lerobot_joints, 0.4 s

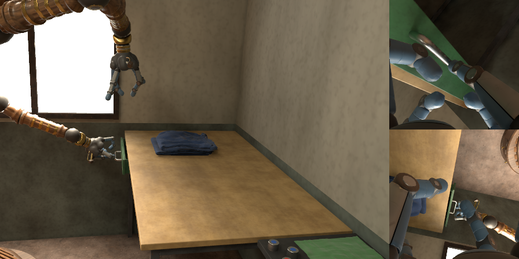R joints 77 107 -96 126 95 -69 -62, 562 -387 1199, 14 1 -99, -34 94 -4, 35, tips 0 -27 179, 144 0 160, 0 27 179, -145 0 159. L joints 36 28 -88 65 -28 -28 71, 806 50 724, 82 -18 -54, -53 12 -84, 14, tips 0 0 179, 34 0 133, 0 -34 132, -34 0 132. Torso joints 475. Base. Camera -448 -1671 1484, 73 63 -26, 67 -74 7
{"right_j1.pos": 77.3, "right_j2.pos": 107.2, "right_j3.pos": -96.3, "right_j4.pos": 126.1, "right_j5.pos": 94.7, "right_j6.pos": -69.4, "right_j7.pos": -61.6, "right_grip.pos": 18, "right_thumb_x.pos": 0.0, "right_thumb_y.pos": -27.3, "right_thumb_z.pos": 178.7, "right_index_x.pos": 143.7, "right_index_y.pos": 0.0, "right_index_z.pos": 159.7, "right_middle_x.pos": 0.4, "right_middle_y.pos": 27.3, "right_middle_z.pos": 179.0, "right_ring_x.pos": -145.0, "right_ring_y.pos": 0.0, "right_ring_z.pos": 158.5, "left_j1.pos": 35.7, "left_j2.pos": 27.9, "left_j3.pos": -88.0, "left_j4.pos": 65.5, "left_j5.pos": -28.4, "left_j6.pos": -27.6, "left_j7.pos": 70.9, "left_grip.pos": 7, "left_thumb_x.pos": 0.0, "left_thumb_y.pos": -0.2, "left_thumb_z.pos": 178.6, "left_index_x.pos": 34.3, "left_index_y.pos": 0.0, "left_index_z.pos": 132.5, "left_middle_x.pos": 0.0, "left_middle_y.pos": -34.0, "left_middle_z.pos": 132.4, "left_ring_x.pos": -34.2, "left_ring_y.pos": 0.3, "left_ring_z.pos": 131.7, "t1.pos": 474.6, "forward.pos": 0.0, "left.pos": 0.0, "turn_left.pos": 0.0}

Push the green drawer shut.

{"right_j1.pos": 77.3, "right_j2.pos": 107.2, "right_j3.pos": -96.3, "right_j4.pos": 126.0, "right_j5.pos": 94.7, "right_j6.pos": -69.4, "right_j7.pos": -61.7, "right_grip.pos": 18, "right_thumb_x.pos": 0.0, "right_thumb_y.pos": -27.9, "right_thumb_z.pos": 178.9, "right_index_x.pos": 147.0, "right_index_y.pos": 0.0, "right_index_z.pos": 156.5, "right_middle_x.pos": 0.3, "right_middle_y.pos": 27.2, "right_middle_z.pos": 179.1, "right_ring_x.pos": -146.2, "right_ring_y.pos": 0.0, "right_ring_z.pos": 157.7, "left_j1.pos": 32.6, "left_j2.pos": 28.7, "left_j3.pos": -85.9, "left_j4.pos": 63.4, "left_j5.pos": -28.6, "left_j6.pos": -27.0, "left_j7.pos": 72.1, "left_grip.pos": 8, "left_thumb_x.pos": 0.0, "left_thumb_y.pos": -0.2, "left_thumb_z.pos": 178.6, "left_index_x.pos": 34.4, "left_index_y.pos": 0.1, "left_index_z.pos": 132.4, "left_middle_x.pos": -0.2, "left_middle_y.pos": -33.4, "left_middle_z.pos": 132.9, "left_ring_x.pos": -34.3, "left_ring_y.pos": 0.3, "left_ring_z.pos": 131.6, "t1.pos": 474.6, "forward.pos": -0.1, "left.pos": 0.0, "turn_left.pos": 0.0}
